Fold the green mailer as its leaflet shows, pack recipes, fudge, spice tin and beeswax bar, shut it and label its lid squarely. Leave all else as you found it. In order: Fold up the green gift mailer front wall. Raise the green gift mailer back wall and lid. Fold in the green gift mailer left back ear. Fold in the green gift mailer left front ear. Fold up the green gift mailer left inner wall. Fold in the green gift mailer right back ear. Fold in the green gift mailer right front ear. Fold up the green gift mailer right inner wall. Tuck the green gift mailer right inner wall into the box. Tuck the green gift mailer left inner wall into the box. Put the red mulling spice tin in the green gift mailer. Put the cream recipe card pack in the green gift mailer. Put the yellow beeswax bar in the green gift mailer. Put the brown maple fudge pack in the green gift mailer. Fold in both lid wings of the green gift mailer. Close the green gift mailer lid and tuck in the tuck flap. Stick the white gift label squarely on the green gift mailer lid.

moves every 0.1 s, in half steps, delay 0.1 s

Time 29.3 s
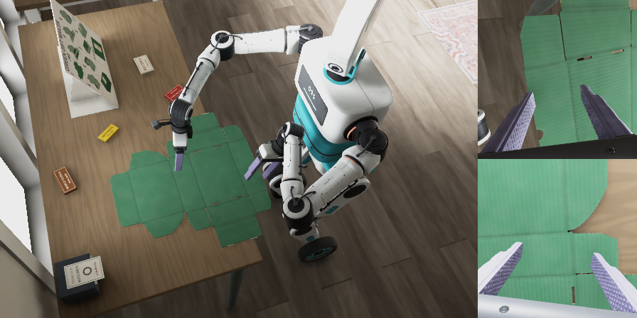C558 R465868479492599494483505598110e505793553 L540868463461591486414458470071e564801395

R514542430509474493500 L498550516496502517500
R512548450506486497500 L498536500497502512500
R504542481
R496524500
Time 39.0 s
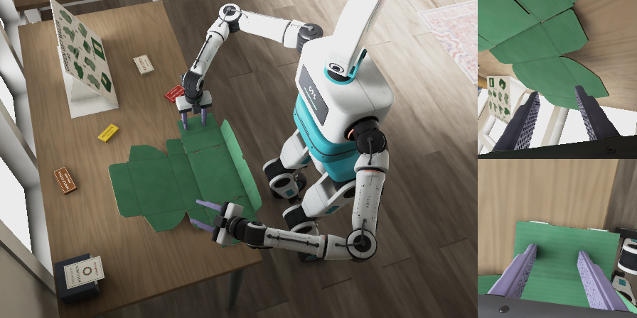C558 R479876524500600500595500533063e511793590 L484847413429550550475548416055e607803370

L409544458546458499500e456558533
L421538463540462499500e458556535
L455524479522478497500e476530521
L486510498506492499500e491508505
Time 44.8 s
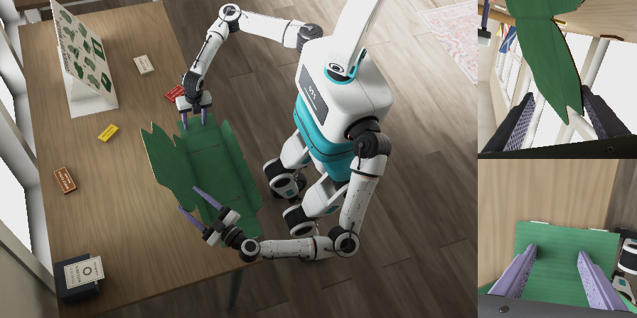C558 R479876524500600500594500533063e511793590 L481834419424500565442544432070e606833385

L514504482
hold
hold
hold
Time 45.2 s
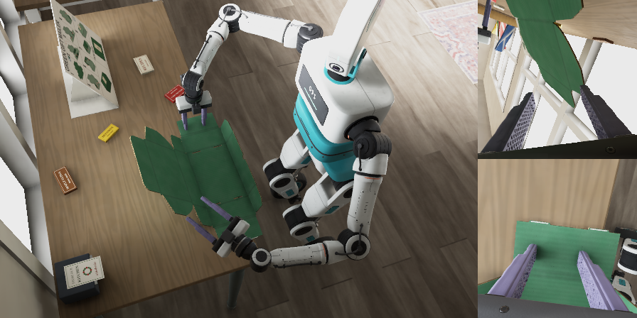C558 R479876524500600500594500533063e511793590 L486835412423500563444546431070e612833383

R500472502 L497536490484502484483e497468478
R500424500 L497568478468504467466
R501392492 L500576468461504460500
R508396481498500500505 L505578469461504460460
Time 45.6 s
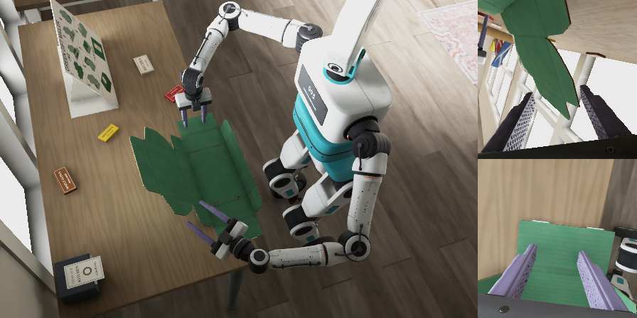C558 R479869524500600500594500533063e511790591 L486842410425516564448544427070e611827379

R515424456494500497500 L504580467461504460460
R526454427489498495509 L504578467461504460462
R537478405487498495500e480490450 L503572471463502462500e474478499
R542488392485498494513e479494442 L500566482468502465494e450472504
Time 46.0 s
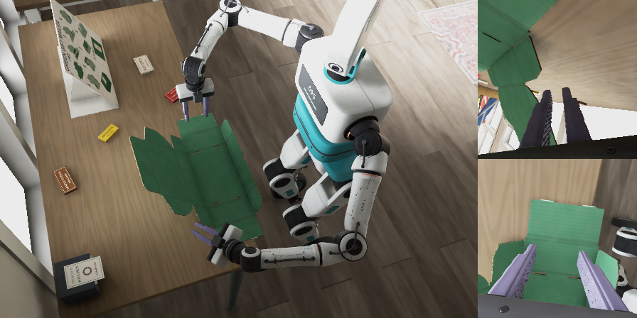C558 R483852514501600495594501533063e510785587 L487859403437554556457536417006e603817376

R543492386485500494500e481504438 L492556503477502474500e449474508
R543494386485500494504e484508435 L485542526484502484500e457490515
R542502392485498494500e487512439 L484538550491500491500
R537510403485498496500e492516445 L479526559
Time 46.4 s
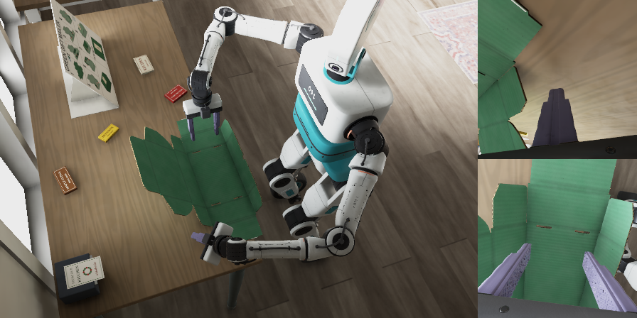C558 R492849490505599485594500534080e506785573 L485871403450574545463528412000e593813378

R525546435490500497500e496528462 L484516540
R512580466494500499500 L494504515
R503602488
R502606498
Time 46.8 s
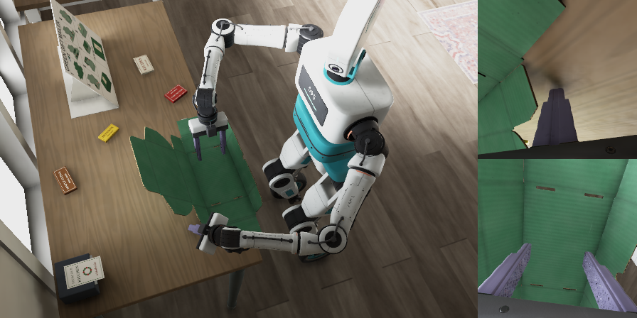C558 R498859475508597478594500534080e505790564 L482874411451576543463527411000e590816380

R500584502
R500554502 L504500504
R500524500 L528486513
L553470522
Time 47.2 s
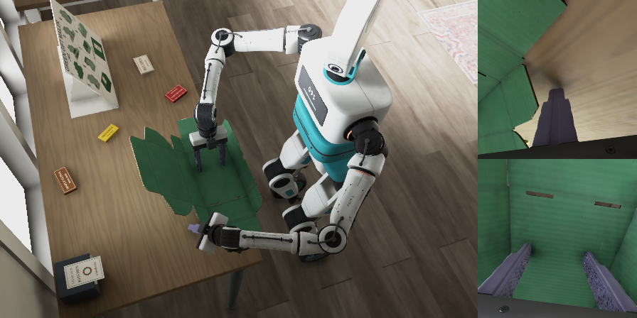C558 R498875475508597478594500534080e505799563 L483874412451576543463527411000e590815379

L564464531
L565468537
L558476548e542476481
L547486557
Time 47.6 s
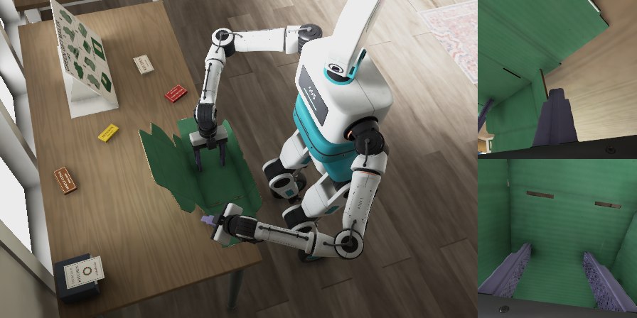C558 R498875475508597478594500535080e505799563 L495867418450576543463526411000e602812374

L528498569
L509510575
L487518578
L470520574
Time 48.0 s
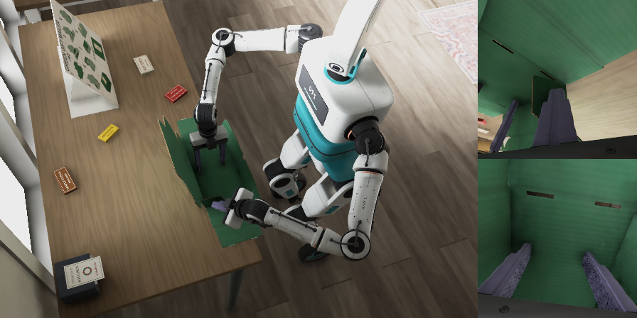C558 R498875475508597478594500535080e505799563 L502866432451576543464527411000e604811373

L455526564
L453524544
L490504503
L534480460
